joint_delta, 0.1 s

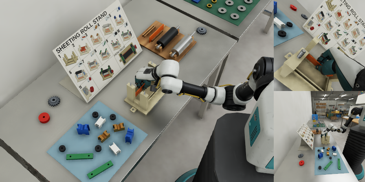R joints 4 19 113 0 -78 27, 461 -351 42, 5 -3 -100, 93 -37 6, 0, tips 14 41 124, 22 55 125, 3 53 125, -12 51 121, -28 50 109. Torso joints 344. Base. Camera 370 498 1233, 8 -57 -82, -99 -13 0

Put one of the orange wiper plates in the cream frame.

R501499498500500499503t500497500i500503500m499503500r500503500l499504500 B500500500
